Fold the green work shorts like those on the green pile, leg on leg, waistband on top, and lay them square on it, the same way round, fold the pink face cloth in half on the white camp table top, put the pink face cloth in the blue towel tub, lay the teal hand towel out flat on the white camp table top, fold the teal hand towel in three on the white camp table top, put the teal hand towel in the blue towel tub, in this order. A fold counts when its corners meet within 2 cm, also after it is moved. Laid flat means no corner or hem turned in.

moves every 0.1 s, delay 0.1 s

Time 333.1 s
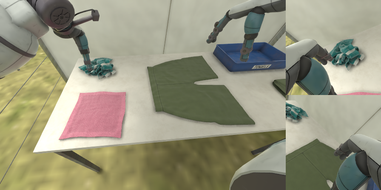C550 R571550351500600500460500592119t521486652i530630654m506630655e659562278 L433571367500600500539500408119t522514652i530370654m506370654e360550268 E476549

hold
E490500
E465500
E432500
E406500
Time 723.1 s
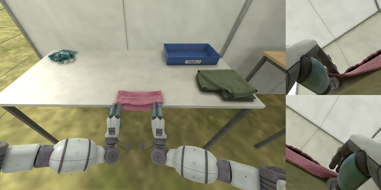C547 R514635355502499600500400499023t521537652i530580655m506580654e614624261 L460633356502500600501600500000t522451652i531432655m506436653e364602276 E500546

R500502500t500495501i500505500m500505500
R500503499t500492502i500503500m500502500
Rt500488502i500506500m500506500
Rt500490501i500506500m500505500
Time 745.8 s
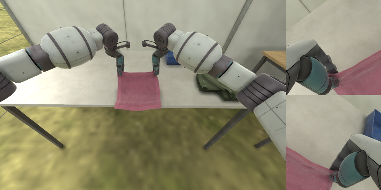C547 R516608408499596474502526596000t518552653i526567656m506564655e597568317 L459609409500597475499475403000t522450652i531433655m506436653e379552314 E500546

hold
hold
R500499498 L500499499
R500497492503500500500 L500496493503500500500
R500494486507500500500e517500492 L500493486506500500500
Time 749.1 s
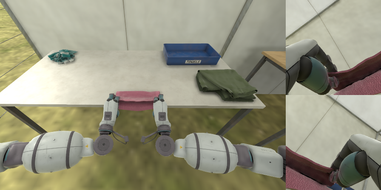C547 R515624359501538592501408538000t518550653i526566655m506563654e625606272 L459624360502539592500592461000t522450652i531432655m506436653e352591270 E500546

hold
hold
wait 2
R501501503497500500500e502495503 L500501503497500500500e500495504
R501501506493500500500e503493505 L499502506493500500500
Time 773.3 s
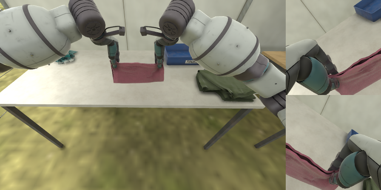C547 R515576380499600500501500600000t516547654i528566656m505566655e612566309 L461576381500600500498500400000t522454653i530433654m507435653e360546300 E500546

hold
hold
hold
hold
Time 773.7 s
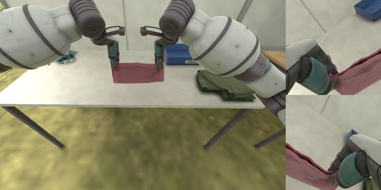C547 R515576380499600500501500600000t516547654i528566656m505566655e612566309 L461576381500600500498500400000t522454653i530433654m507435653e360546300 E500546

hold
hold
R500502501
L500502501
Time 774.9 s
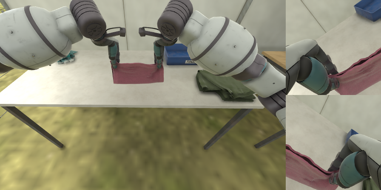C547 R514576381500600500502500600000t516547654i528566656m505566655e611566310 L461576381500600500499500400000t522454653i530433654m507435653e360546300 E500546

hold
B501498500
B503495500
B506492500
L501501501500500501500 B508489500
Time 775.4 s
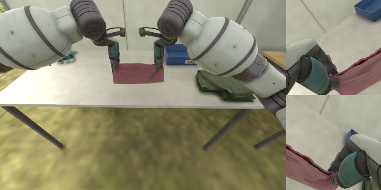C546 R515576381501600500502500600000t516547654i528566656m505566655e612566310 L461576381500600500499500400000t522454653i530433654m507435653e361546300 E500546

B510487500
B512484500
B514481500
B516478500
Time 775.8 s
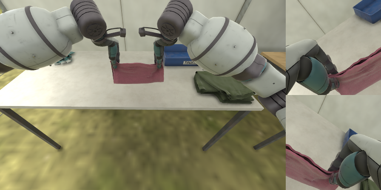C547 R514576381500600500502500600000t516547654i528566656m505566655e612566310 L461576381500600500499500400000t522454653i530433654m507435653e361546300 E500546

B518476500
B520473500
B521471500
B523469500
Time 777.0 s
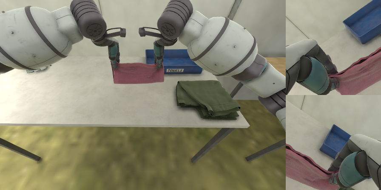C547 R514576381500600500502500600000t516547654i528566656m505566655e614566312 L461576381500600500499500400000t522454653i530433654m507435653e363546302 E500546

B529460500
L500500500 B529460500
B529460500
B529460500
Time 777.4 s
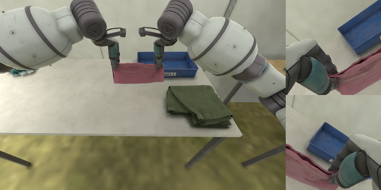C547 R514576381500600500502500600000t516547654i528566656m505566655e611566310 L461577381499600500499500400000t522454653i530433654m507435653e360546300 E500546

B529461500
B528462500
B527463500
B526465500
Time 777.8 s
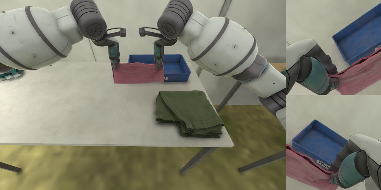C547 R514576381500600500502500600000t516547654i528566656m505566655e611566310 L461577381499600500499500400000t522454653i530433654m507435653e360546300 E500546

B525467500
B523468500
B522470500
B520472500
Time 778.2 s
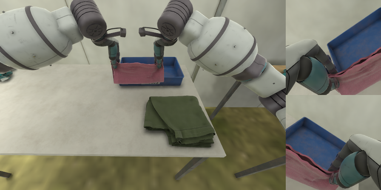C547 R514576381500600500502500600000t516547654i528566656m505566655e611566310 L461577381499600500499500400000t522454653i530433654m507435653e360546300 E500546

B519474499
B517477500
B515480500
B513482500
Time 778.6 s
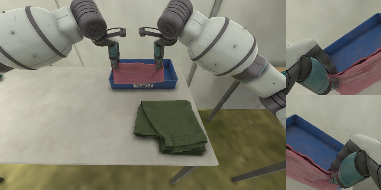C547 R514576381500600500502500600000t516547654i528566656m505566655e611566310 L461577381499600500499500400000t522454653i530433654m507435653e360546300 E500546

B511485500
B509488500
B506491500
B504494500
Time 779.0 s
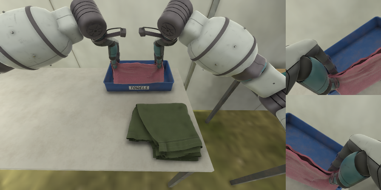C547 R514576381500600500502500600000t516547654i528566656m505566655e611566310 L461577381499600500499500400000t522454653i530433654m507435653e360546300 E500546

hold
hold
hold
hold
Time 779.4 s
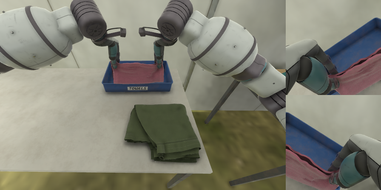C547 R514576381500600500502500600000t516547654i528566656m505566655e611566310 L461577381499600500499500400000t522454653i530433654m507435653e360546300 E500546

hold
hold
hold
R499505501499500500500 L499505501499500500500
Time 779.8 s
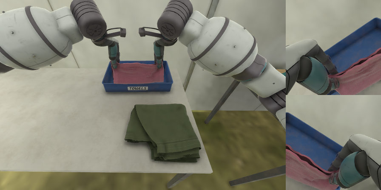C547 R514576381500600500502500600000t516547654i528566656m505566655e611566310 L461577381499600500499500400000t522454653i530433654m507435653e360546300 E500546

R498510502498500500500 L499510501498500500500
R497514503498499500500 L499515502498500500500
R497515504498499500500 L498515504498500500500
R498516505497500500500 L498516505497500500500
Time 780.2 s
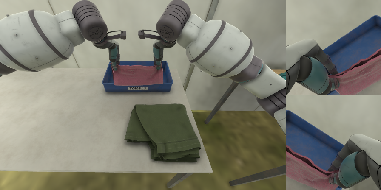C547 R514580381500600498502502600000t516547654i528566656m505566655e611568310 L461580382500600498499498400000t522454653i530433655m507435653e361548300 E500546

R498516506497500500500 L498516506497499500500
R498517507497499500500 L499517506497499500500
R499517508497499500500 L499517508497500500500
R500517511496500500500 L500516511496500499500e506503505
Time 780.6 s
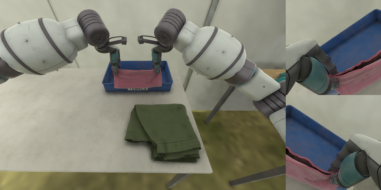C547 R513588384501600493501507600000t516547654i528566656m505566655e608572310 L460588384500600493499493400000t522454653i530433655m507435653e362552301 E500546

R500516513495500500500 L500516514495500499500
R500516516494500500500e493500504 L500516517494500500500
R500516519494500501500 L500516518494500500500
R501516521494500500500 L500516520494500500500
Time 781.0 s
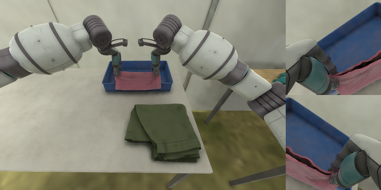C547 R513594389501599486501514599000t516547654i528565656m505566655e606572311 L460594389500599486499486401000t522454653i530433654m507435653e366553304 E500546

R500517521494500500500 L500517520494500500500
R500516520494500500500 L499517521494500500500
R500517519494500500500 L500517520494500500500
R501517519494500500500 L500517519494500500500
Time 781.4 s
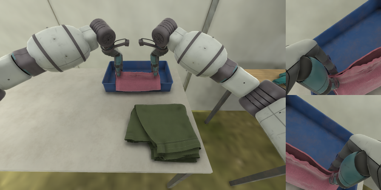C547 R513601397500597477500523597000t516547654i528565656m505566655e600573314 L460601397500597477499477403000t522454653i530433654m507435653e372555309 E500546

R500518519494500500500 L500517518494500500500
R500518519494500500500 L500517519494500501500e519501512
R500517519494500500500 L500517519494500501500e521500513
R500516519494500500500 L500516519494500500500
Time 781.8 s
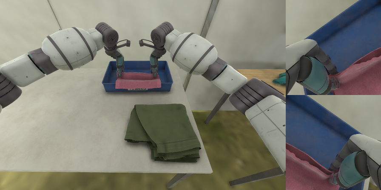C547 R513609405500594467500533594000t516547654i528565656m505566655e592573318 L460609405500594467499467406000t521454653i530433654m507435653e380557314 E500546

R500516518494500500500 L500516519493500500500
R500515518493500500500 L499515519493500500500
R501514519493500500500 L500514519494500500500
R500513519494500500500 L500513518494500500500
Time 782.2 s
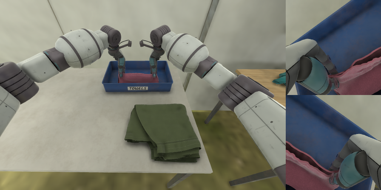C547 R513615412500590457500543590000t516547654i528565656m505566655e582572322 L460615413500590457499457410000t521454653i530433654m507435653e391558319 E500546

R500512518494500500500 L500512517494500500500
R500511517495500500500 L500511517494500501500
R500510516495500500500 L500511516495500501500
R500510514496500499500 L501510515496500500500
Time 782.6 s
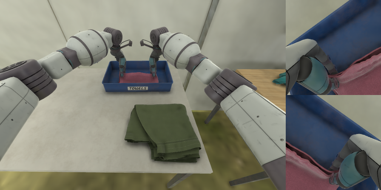C547 R513620420500585448500552585000t516547654i528565655m505566655e570568326 L460620420500586448499448414000t521454653i530433654m507435653e405558325 E500546

R500509513496500499500 L500509514496500500500
R500507513497500500500 L500507513496500501500
R500506511497500500500 L500506510497500501500
L500503505
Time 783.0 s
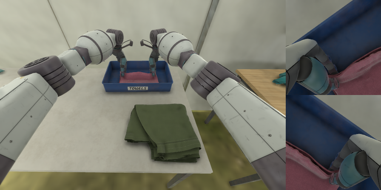C547 R513624425499582442500558582000t516547654i528565655m505566655e555563329 L460624426500582442499442418000t521454653i530433654m507435653e420557329 E500546

L500501502
R501500500
hold
L500500500
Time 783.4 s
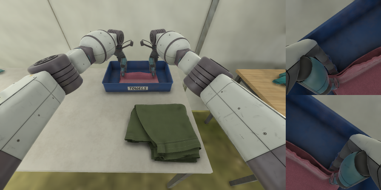C547 R513625427500581441500559581000t516546654i528565655m505566655e550560330 L460625427500581441500441419000t521454653i530433654m507435653e425557330 E500546

hold
hold
hold
hold
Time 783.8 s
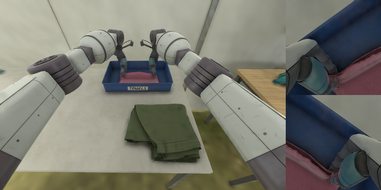C547 R513625427500581441500559581000t516546654i528565655m505566655e551560330 L460625427500581441500441419000t521454653i530433654m507435653e424557330 E500546

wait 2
R500501501 L500501501
R500503502t508526491i501483493m502492496 L500503501t502479493i499512495m500503499
R500503502t506514496i501493497m501497498 L500503502t501491497i499504498m499498500
R501503502t505506499i501498499m501498499 L500503502t500499500i500498500m499496502
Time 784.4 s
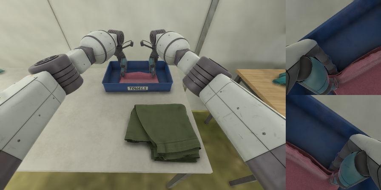C547 R513626427500581441500559581000t517547654i530565655m505567655e549560330 L460626428500581441500441419000t521454653i530432655m506434653e426557330 E500546

R501501502501500500500t505501499i500506500m500502499 Lt500504500i500494500m500492501
R500500502502500500500t506504499i500500499m501499499 L500501502501501500500t501502500i500497500m500495501
R500500502503500500500t506501498i500503498m501502498 L500500502503501500500t501505500i500495500m500493501
R500500502504500500500t504503498i500499498m501500499 L500499501504500500500t501502500i500498500m500498500
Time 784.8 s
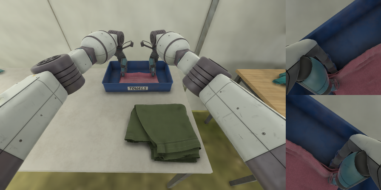C547 R513626428500582443500557582003t520546654i530570656m506569655e549560330 L460627428499582442499442418008t521456653i530427655m506427654e426557330 E500546

R501500502504501500500t504499498i500503498m500504499 L499499501504499500500t500505500i500496500m500496500
R499499501504500500500t503499499 L500499502504500500500t500502500i500499500m500500499
R500499501504500500500t502495500i499506499m500507500 L500500502504500500500t500504500i500496500m500496500
R501499502504500500500t501495500m500504500 L500500502504500500500t500501500i500499500m500499500e487498497
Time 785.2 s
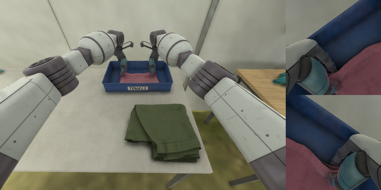C547 R513626429500585448501552585007t523545652i530573653m506572654e555563329 L460626429499585447499447415015t521460653i530424655m506424654e421558329 E500546

R500499502504500500500t500492500i499507500m500506501e513502498 L501500502505500499500t500505500i500495500m500495500e486499497
R500499502505500500500t498495501i500503501 L500498502505500499500t500502500i500499500m500499500
R500500503506500500500t498494501i501505502m500506501 L500499502505500500500t500505500i500496500m500496500
R500500503506500500500i501502501m500504500 L499499503506500500500t500501500i500499500m500499500
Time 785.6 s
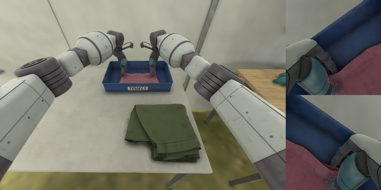C547 R513626430500589454501546589021t523537653i529579654m506578654e561565328 L461626431500589454499454411023t521463653i530421655m506421654e415558328 E500546

R501499504507500500500t499495500i500504500m500505500 L500500504507500500500t500504500i500495500m500495500
R500498505508500501500t499499500i500501500m500501500 L500499505508500500500t500501500i500499500m500499500
R500498505508500501500t499497500i500503500m500503500 L500498505508500500500t500503500i500497500m500497500
R500498504507500500500m500501500 L500498504508500500500
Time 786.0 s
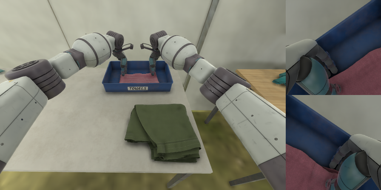C547 R514626433500593464501536593029t521533653i530583655m506583655e567568327 L460626433499593463499463407029t521466653i530417655m506417654e409559326 E500546

R500499503507500500500t500498500i500502500m500502500 L500498503507500500500t500503500i500498500m500498500
R500498503507500500500 L500498503507500499500
R500496502507500500500t500498500i500501500m500502500 L500496502507500499500i500498500m500498500
R500494500507500500500i500501500 L499494500507500500500t500501500
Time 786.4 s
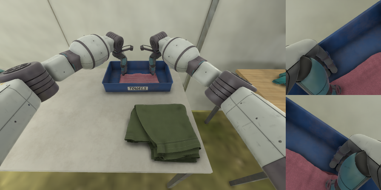C547 R513625435500596474501526596033t521532653i530585655m506585655e572570325 L460625435500596474499474404033t521469653i530416655m506415654e404560324 E500546

R500490499506500500500t500498500i500502500m500502500 L500490499506500500500t500502500i500498500m500498500
R500486499505500500500 L500486499505500500500
R501482500505500500500t500498500i500502500m500502500 L500482499505500500500t500502500i500498500m500498500
R500482499505500501500e512494499 L500481499505500500500e488491497
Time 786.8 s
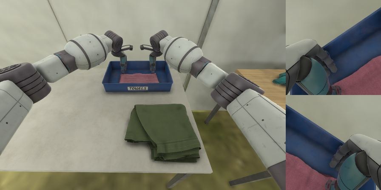C547 R513620435500598483501517598036t521530653i530587655m506587655e577571323 L461620435500598482499482402037t521470653i530413655m506413654e398560322 E500546

R499482498t500498500i500502500 L500482498t501502500
R500483496502500500500i500501500m500501500 L501483497502500499500i500499500m500499500
R500484493t500498500i500501500m500501500 L500485494i500499500m500499500
R500484490i500501500m500501500 L499485490501500500500t500502500i500498500m500498500
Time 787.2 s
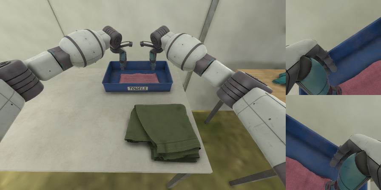C547 R513613434500599487501513599040t521528653i530588655m506588655e582569323 L461613434500599487499487401040t522472653i530412655m506412654e393557321 E500546

R500483487501500500500m500502500 L500484487
R500483484t501499500i500501500 L500483484t500502500
R500484482t501498500i500502500 L500482481501500500500i500499500m500499500
R500483480500500500500 L500483479t500502500i500498500m500498500e482491492
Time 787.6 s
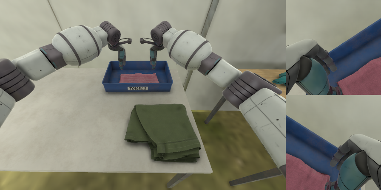C547 R513606428500599489501511599043t521527653i530589655m506590655e587569321 L460606428500599488499488401043t521474653i530410655m506410654e388555318 E500546

R500483478501500500500t500498500m500501500 L499483478
R500484478e515496495 L500484478500500500500i500499500m500499500
R500490486e510495497 L500490486
L500497495
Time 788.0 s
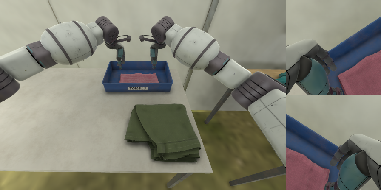C547 R513599419500600491501509600046t521525653i530591655m506591655e593568319 L460599419500600490499490400046t521475653i530408655m506408654e380552315 E500546

hold
hold
hold
hold
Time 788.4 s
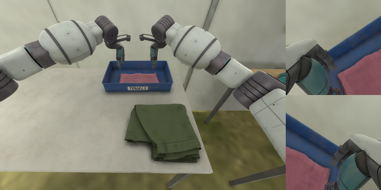C547 R513599418500599490501510599046t521525653i530591655m506591655e594567319 L460599418500599490499490401046t521475653i530408655m506408654e380551314 E500546

R500499499 L501498499
R500499499
hold
hold
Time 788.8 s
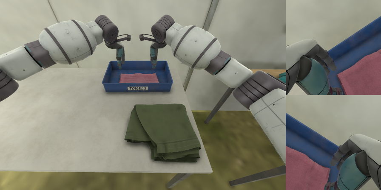C547 R513598418500599490501510599046t521525653i530591655m506591655e594567319 L460598418500599490499490401046t521475653i530408655m506408654e380551314 E500546

hold
R503496490501500500500 L501495490501500500500
R507492480501499500500t500499500i500501500m500501500 L502491480501501500500t500501500
R510487472502498500500 L503487472502502500500
R512485467502498500500i500501500 L504485468502502500500i500499500m500499500
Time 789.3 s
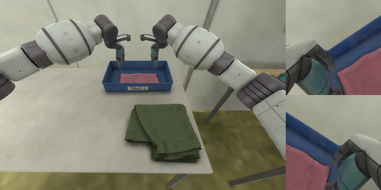C547 R515597414500600491500509600046t521525653i530591655m506591655e598567317 L461597414500600491499491400047t521475653i530408655m506408654e377551312 E500546

R512485464502498501500t500499500 L504485464502502500500e479493486
R513485463502498501500t500499500i500501500m500501500e530498483 L504484463502502499500t500501500
R514484462502497500500e530495482 L505483462502503499500m500499500
R514483461502497500500t500499500i500501500m500501500e528495482 L505483462502503500500t500502500i500499500
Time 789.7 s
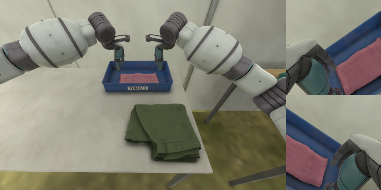C547 R520590400500600495497505600048t521524653i530592655m506592655e610568310 L462590400500600495496495400048t521476653i530408655m506408654e369549307 E500546

R513484463501498500500t500499500e525496483 L504485463502502500500t500501500
R512486466501498500500e521496485 L504486466501502500500
R509488471501498500500e519496486 L503488472501502500500
R508491477 L502491478
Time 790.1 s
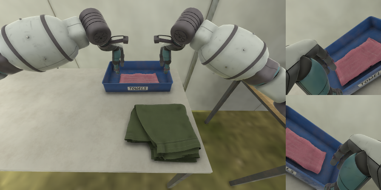C547 R525584385500600499494501600050t521523653i530593655m506593655e621566303 L464583385500600499492499400050t521477653i530407655m505407654e362547302 E500546

R505495487500499500500 L502495487500501500500
hold
hold
hold
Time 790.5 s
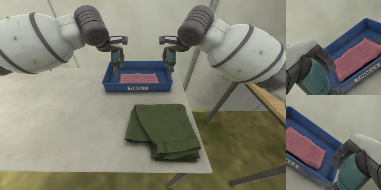C546 R527581378500600501492499600050t521523653i530593655m506593655e626566299 L465581379500600501490501400050t521477653i530407655m505407654e360546300 E500546

hold
hold
hold
hold
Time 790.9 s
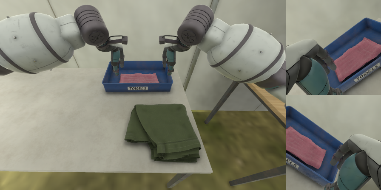C547 R527581378500600500492500600050t521523653i530593655m506593655e626565299 L465581379500600500490500400050t521477653i530407655m505407654e360546300 E500546

B500502500
R500500500 B500504500
B500506500
B500507500
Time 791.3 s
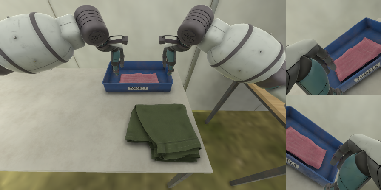C547 R527581378500600500492500600050t521523653i530593655m506593655e625565299 L465581379500600500490500400050t521477653i530407655m505407654e360546300 E500546

B500508500
B500508500
B499510500
B499511500
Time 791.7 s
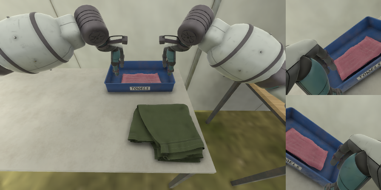C547 R527581378500600500492500600050t521523653i530593655m506593655e626565299 L465581379500600500490500400050t521477653i530407655m505407654e360546300 E500546

B499513500
B500514500
B500515500
B499516500
